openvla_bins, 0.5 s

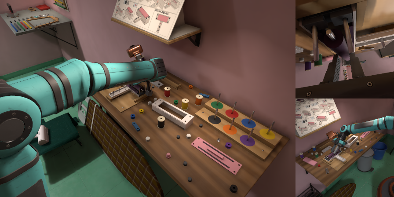R -77 -90 959, -48 12 87, -77 42 -48, 22. Camera 588, -3 -78 -63

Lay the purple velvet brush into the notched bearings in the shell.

127 133 133 128 129 129 37
